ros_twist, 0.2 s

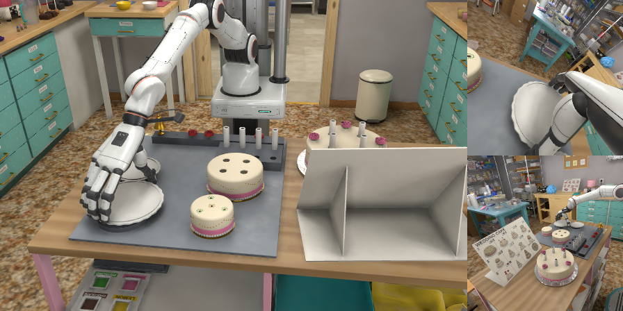R 874 -206 36, 4 0 -100, 93 -36 3, 136, tips 21 -30 166, 30 167 164, 6 168 165, -18 165 163, -40 160 137. Base. Camera 1763 181 694, -86 -11 -50, -12 99 -2

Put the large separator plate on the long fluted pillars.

twist: {linear: {x: 0.027, y: -0.002, z: -0.003}, angular: {x: 0.00, y: 0.00, z: 0.00}}
gripper: {position: 0.136}
thumb: {thumb_x: 0.000, thumb_y: -0.009, thumb_z: -0.002}
index: {index_x: -0.005, index_y: 0.004, index_z: 0.001}
middle: {middle_x: 0.000, middle_y: 0.000, middle_z: 0.000}
ring: {ring_x: 0.000, ring_y: 0.000, ring_z: 0.000}
little: {little_x: 0.000, little_y: 0.000, little_z: 0.000}
cmd_vel: {linear: {x: 0.000, y: 0.000}, angular: {z: 0.00}}
